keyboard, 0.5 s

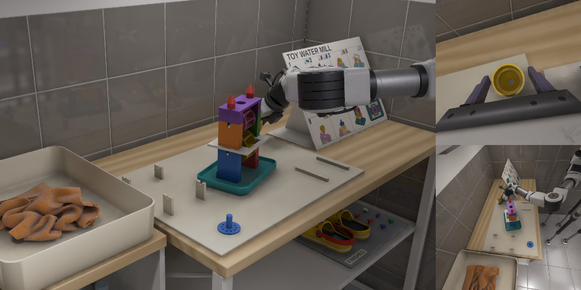R 115 538 1452, -45 76 47, 72 0 69, 80. Base. Camera 590, 1 38 92, 100 -2 0

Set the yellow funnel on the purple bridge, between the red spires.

> x5
